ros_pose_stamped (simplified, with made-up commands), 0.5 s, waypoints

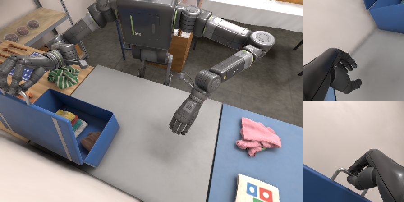R 642 -230 1195, 95 -14 -28, 28 -4 96, 1, tips 16 35 125, 24 51 126, 4 53 125, -13 53 122, -28 49 109. L 519 256 942, 19 -9 -98, -89 42 -21, 30, tips 15 -24 124, 21 -70 125, 4 -69 125, -13 -70 122, -28 -72 109. Base. Camera 785 213 1514, -53 -13 -84, -24 97 0
right_pose: {position: {x: 0.6417, y: -0.2297, z: 1.1951}, orientation: {x: 0.607, y: 0.523, z: 0.392, w: 0.452}}
right_gripper: {position: 0.0015}
right_thumb: {thumb_x: 0.0155, thumb_y: 0.0355, thumb_z: 0.1247}
right_index: {index_x: 0.0239, index_y: 0.0514, index_z: 0.1260}
right_middle: {middle_x: 0.0043, middle_y: 0.0525, middle_z: 0.1245}
right_ring: {ring_x: -0.0131, ring_y: 0.0533, ring_z: 0.1220}
right_little: {little_x: -0.0279, little_y: 0.0492, little_z: 0.1093}
left_pose: {position: {x: 0.5186, y: 0.2563, z: 0.9425}, orientation: {x: -0.533, y: 0.839, z: -0.089, w: 0.056}}
left_gripper: {position: 0.0304}
left_thumb: {thumb_x: 0.0152, thumb_y: -0.0240, thumb_z: 0.1245}
left_index: {index_x: 0.0213, index_y: -0.0696, index_z: 0.1252}
left_middle: {middle_x: 0.0038, middle_y: -0.0693, middle_z: 0.1254}
left_ring: {ring_x: -0.0127, ring_y: -0.0698, ring_z: 0.1217}
left_little: {little_x: -0.0280, little_y: -0.0721, little_z: 0.1088}
base: {forward: 0.0000, left: 0.0000, turn_left: 0.000}

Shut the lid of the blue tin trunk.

right_pose: {position: {x: 0.5995, y: -0.2233, z: 1.1751}, orientation: {x: 0.609, y: 0.525, z: 0.389, w: 0.449}}
right_gripper: {position: 0.0000}
right_thumb: {thumb_x: 0.0185, thumb_y: 0.0595, thumb_z: 0.1156}
right_index: {index_x: 0.0199, index_y: 0.0362, index_z: 0.1200}
right_middle: {middle_x: 0.0044, middle_y: 0.0504, middle_z: 0.1234}
right_ring: {ring_x: -0.0125, ring_y: 0.0496, ring_z: 0.1205}
left_pose: {position: {x: 0.5189, y: 0.2562, z: 0.9423}, orientation: {x: -0.533, y: 0.839, z: -0.091, w: 0.057}}
left_gripper: {position: 0.0307}
left_thumb: {thumb_x: 0.0153, thumb_y: -0.0238, thumb_z: 0.1240}
left_index: {index_x: 0.0214, index_y: -0.0701, index_z: 0.1253}
left_middle: {middle_x: 0.0037, middle_y: -0.0697, middle_z: 0.1249}
left_ring: {ring_x: -0.0127, ring_y: -0.0699, ring_z: 0.1214}
left_little: {little_x: -0.0279, little_y: -0.0721, little_z: 0.1087}
base: {forward: -0.0003, left: 0.0000, turn_left: 0.000}
